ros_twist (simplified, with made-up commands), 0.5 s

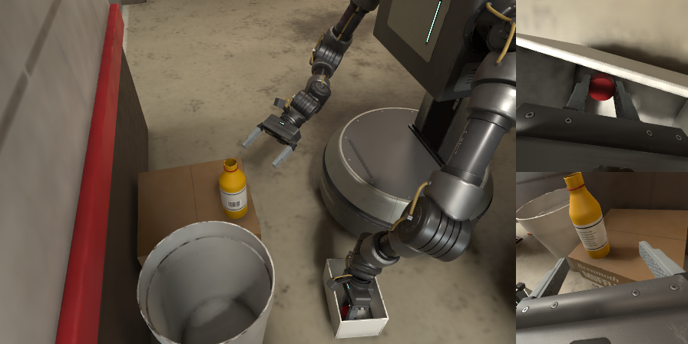R 515 7 357, 79 53 -31, 56 -83 0, 110. L 345 391 32, 19 24 -95, -12 -96 -27, 37. Camera 675 772 1093, -13 -68 -72, -98 21 -2

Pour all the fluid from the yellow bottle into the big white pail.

right_twist: {linear: {x: 0.000, y: 0.000, z: 0.000}, angular: {x: 0.00, y: 0.00, z: 0.00}}
right_gripper: {position: 0.110}
left_twist: {linear: {x: 0.001, y: 0.002, z: -0.002}, angular: {x: 0.00, y: 0.00, z: 0.00}}
left_gripper: {position: 0.050}
